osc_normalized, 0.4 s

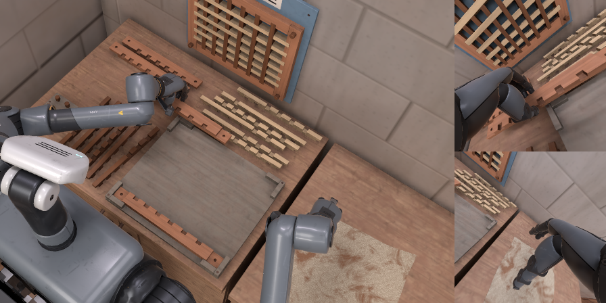R 472 -343 1073, -1 0 -100, 100 3 -1, 96, tips 17 -13 122, 29 106 123, 6 107 125, -13 40 67. L 606 190 953, 6 -2 -100, -100 -3 -6, 27, tips 16 -25 123, 25 -69 125, 6 -69 124, -13 -41 57. Base. Camera -75 -387 2264, 43 24 -87, 59 -81 7

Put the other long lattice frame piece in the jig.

[0.000, 0.000, 0.000, 0.000, 0.000, 0.000, -1.00, 0.000, 0.000, 0.000, 0.000, 0.000, 0.000, 0.000, 0.000, 0.000, 0.000, 0.000, 0.000, -0.090, -0.556, 0.007, -0.032, 0.007, -0.011, 0.73, 0.000, 0.000, 0.000, 0.000, 0.000, 0.000, 0.000, 0.000, 0.000, 0.000, 0.000, 0.000, 0.000, 0.000, 0.000]
